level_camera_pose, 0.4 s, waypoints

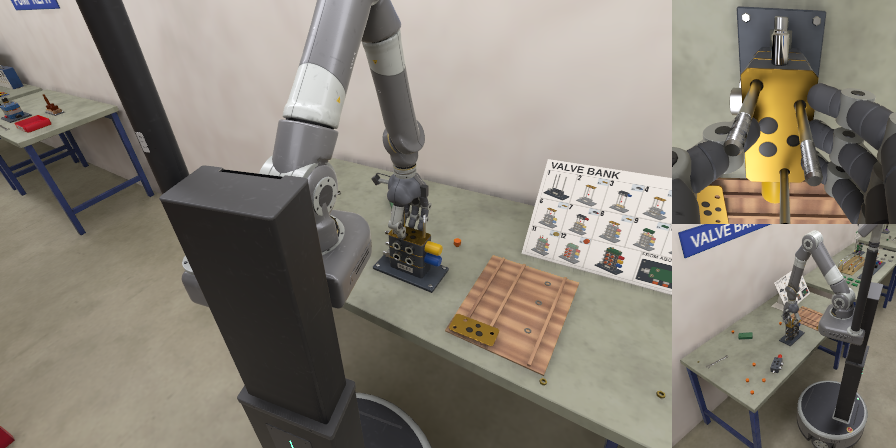R 120 704 925, 1 100 0, 61 -1 79, 34, tips 0 -31 176, 30 26 178, 0 26 178, -30 27 178. Base. Camera 860, -7 59 81, 99 12 0
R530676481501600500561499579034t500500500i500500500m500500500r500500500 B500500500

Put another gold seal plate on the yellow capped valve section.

R530676481501600500561499579055t500491500i500511500m500511500r500511500
